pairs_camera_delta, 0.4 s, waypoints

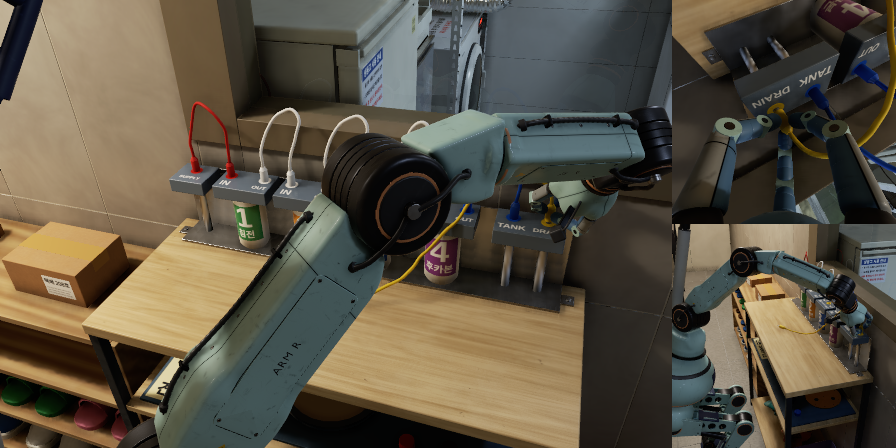R 348 -23 949, -7 28 96, -42 -88 23, 12, tips 0 -12 144, 11 8 146, -13 9 147. Base. Camera 718, -5 -82 -57

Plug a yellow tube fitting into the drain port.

position x=+0 y=+0 z=+2 rotation rx=-7.1 ry=+6.8 rz=+6.5 grip=+5 thumb thumb_x=+0 thumb_y=-3 thumb_z=+0 index index_x=+1 index_y=+0 index_z=+0 middle middle_x=-1 middle_y=+0 middle_z=+0 | base forward=+0 left=+0 turn_left=+0.0
